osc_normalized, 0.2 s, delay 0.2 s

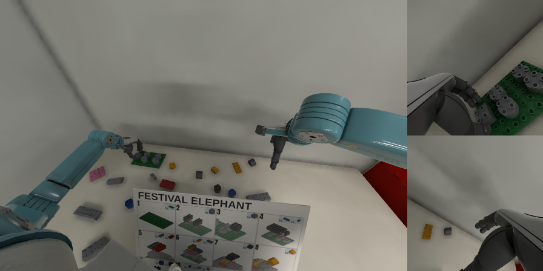R 514 -57 259, 0 0 -100, 100 0 0, 96, tips 15 -12 123, 21 106 124, 4 106 125. L 458 561 39, 0 0 -100, -97 -24 0, 41, tips 15 -18 124, 24 -75 125, 7 -75 125. Base. Camera 148 34 586, 70 30 -65, 40 -92 0

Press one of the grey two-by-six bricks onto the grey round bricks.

[0.000, 0.000, 0.000, 0.000, 0.000, 0.000, -1.00, 0.000, 0.000, 0.000, 0.000, 0.000, 0.000, 0.000, 0.000, 0.000, -0.191, -0.020, 0.035, 0.000, 0.000, 0.000, 0.09, 0.000, 0.000, 0.000, 0.000, 0.000, 0.000, 0.000, 0.000, 0.000, 0.000, 0.000, 0.000]
